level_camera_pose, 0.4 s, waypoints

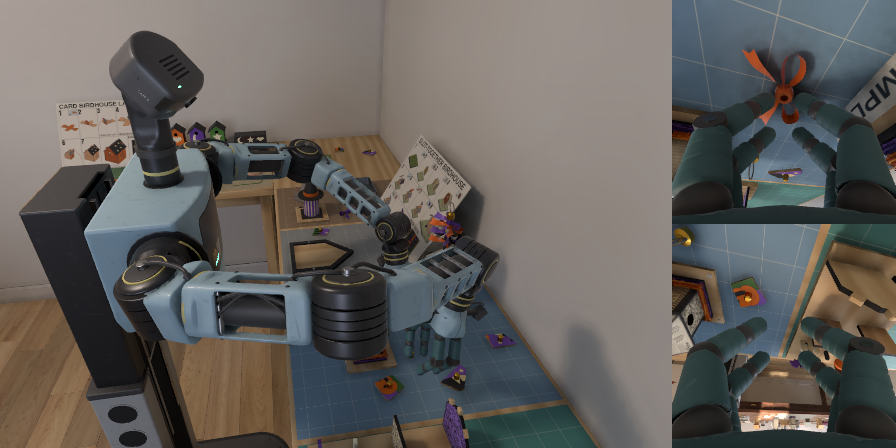R 156 644 567, -32 94 -13, 36 0 -93, 29, tips 18 -22 131, 19 22 131, -19 22 131, -19 -22 131. L 157 759 825, 12 95 -28, 91 1 42, 17, tips 19 17 131, 19 -16 131, -19 -16 131, -19 16 131. Base. Camera 1636, -1 52 86, 100 1 0
R539661392468594487536500407029t500500500i500500500m500500500r500500500 L539690456512595472591501542017t500500500i500500500m500500500r500500500 B500500500

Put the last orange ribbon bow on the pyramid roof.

L539691456513595472591500542013t500499499i500502500m500508500r500492500
